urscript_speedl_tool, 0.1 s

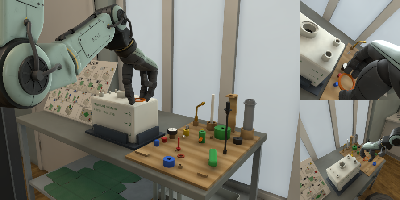R -37 194 811, 0 100 1, 65 -1 76, 38, tips 19 26 148, 31 83 150, 8 83 150, -13 50 71. Base. Camera 385, 0 24 97, 100 1 0

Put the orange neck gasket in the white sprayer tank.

speedl(in_tool([0.191, 0.131, -0.065, -0.03, 0.00, -0.83]), a=5)
rq_move(203)
set_thumb([0.000, 0.000, 0.000])
set_index([0.000, 0.000, 0.000])
set_middle([0.000, 0.000, 0.000])
set_ring([0.000, 0.000, 0.000])
set_base([0.000, 0.000, 0.00])
